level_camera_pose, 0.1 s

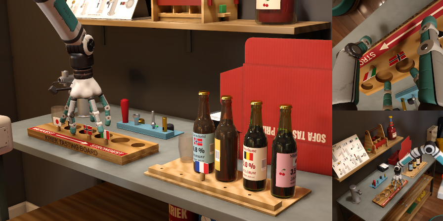R -260 412 1529, 3 100 6, 66 -6 75, 106, tips 0 -62 154, 93 -30 144, 36 49 154, -35 49 154, -95 -31 143. Camera 510, -1 24 97, 100 2 0
R435603632503600506566494575106t500500500i500500500m500500500r500500500l500500500

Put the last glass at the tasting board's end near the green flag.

R435603632503600506566494575158t500470493i492503503m518524493r482524493l509504503
